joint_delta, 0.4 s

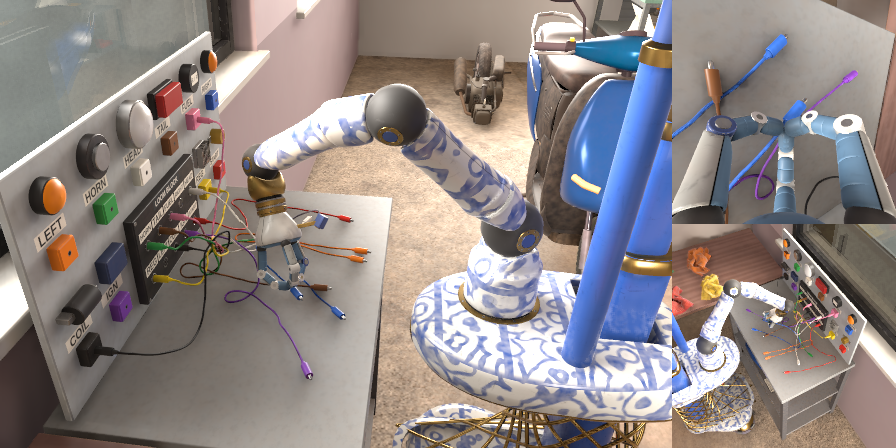R joints -27 41 -45 97 47 85 -98, 470 74 48, -29 44 -85, 49 83 26, 1, tips 0 -10 132, 9 4 130, -4 5 133. Torso joints 420. Base. Camera 264 972 742, 11 -85 -51, -99 -13 1

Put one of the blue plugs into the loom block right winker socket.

R439432410523488479696499t500506496i496499498m508493493 B500500500
